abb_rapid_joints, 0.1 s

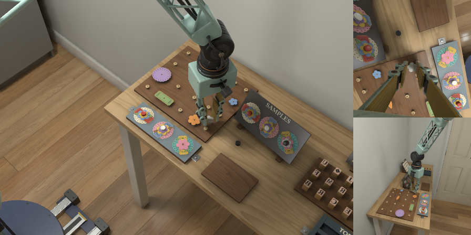R joints 31 53 96 0 30 84, 739 -434 66, 1 -1 -100, -90 43 -2, 28. Torso joints 207. Base. Camera 76 -902 1185, 43 40 -81, 67 -74 -1
MoveAbsJ [31.5,53.4,96.1,0.1,29.6,84.0], vmax, fine, tool0;
g_MoveTo 28.1;
Set_torso [207.3];
Set_base [0.0,0.0,0.0];

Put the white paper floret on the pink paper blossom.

MoveAbsJ [33.3,51.6,102.0,0.7,26.5,87.7], vmax, fine, tool0;
g_MoveTo 24.5;
Set_base [-0.1,0.0,0.0];
